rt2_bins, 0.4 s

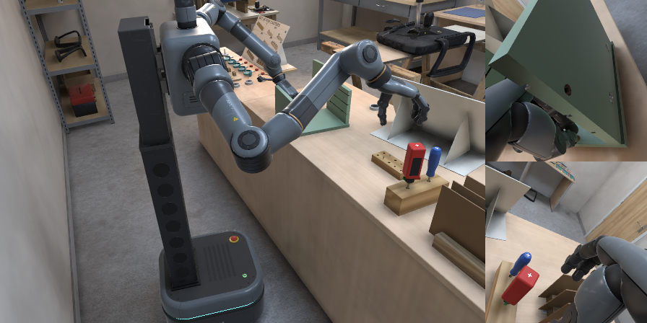R 558 -422 338, 12 -3 -99, 96 -26 13, 67, tips 17 5 124, 27 88 125, 6 88 124, -16 89 121. L 487 326 50, 1 1 -100, -55 84 0, 0, tips 17 -42 122, 24 -51 124, 6 -47 123, -14 -43 56. Base. Camera -34 -1237 814, 15 83 -54, 97 -22 -6

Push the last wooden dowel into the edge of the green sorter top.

0 128 128 128 128 128 128 78 128 128 128 128 128 128 128 128 128 128 128 128 128 127 129 128 128 128 253 127 129 129 128 127 128 128 127 129 128 129 129 128 128 128
